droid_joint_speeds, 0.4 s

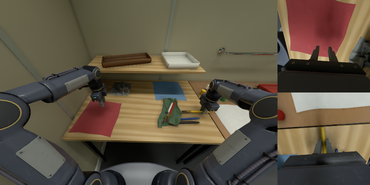R joints 15 20 -10 86 -20 66 -107, 443 -445 21, 0 -6 -100, -100 0 0, 14. L joints -2 18 6 89 -22 77 -76, 459 233 91, 0 0 -100, 100 0 0, 30. Torso joints 309. Base. Head 0 42. Camera 56 -1 549, 74 0 -67, 0 -100 0

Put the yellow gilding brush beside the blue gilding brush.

[0.04, 0.02, -0.01, -0.01, 0.00, -0.05, -0.04, 0.91, 0.00, 0.00, 0.00, 0.00, 0.00, 0.00, 0.00, 0.73, 0.000, 0.000, 0.000, 0.000, 0.00, 0.00]
